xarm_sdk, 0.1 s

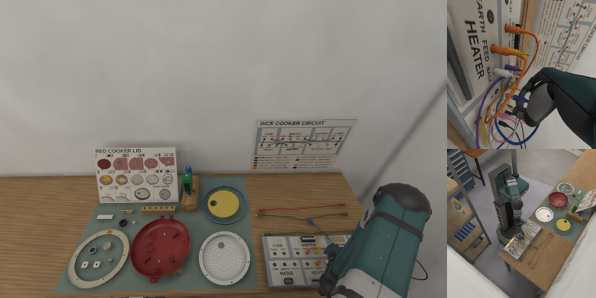R 406 -273 82, 19 -80 -56, 98 20 3, 0, tips 17 35 107, 18 55 109, 7 45 62. Base. Camera 24 181 959, 74 8 -66, 10 -99 0
arm.set_servo_cartesian([406.1, -273.4, 81.5, 176.5, 55.6, 98.9])
arm.set_gripper_position(2)
arm.move_thumb(17.4, 34.8, 106.9)
arm.move_index(18.4, 55.2, 109.4)
arm.move_middle(6.7, 44.9, 62.3)
base.move(0.0, 0.0, 0.0)

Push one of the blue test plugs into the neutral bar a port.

arm.set_servo_cartesian([406.0, -273.3, 93.7, 176.5, 55.6, 98.9])
arm.set_gripper_position(4)
arm.move_thumb(19.9, 56.3, 92.6)
arm.move_index(23.5, 34.4, 93.0)
arm.move_middle(6.6, 44.9, 62.2)
base.move(0.1, 0.0, 0.0)
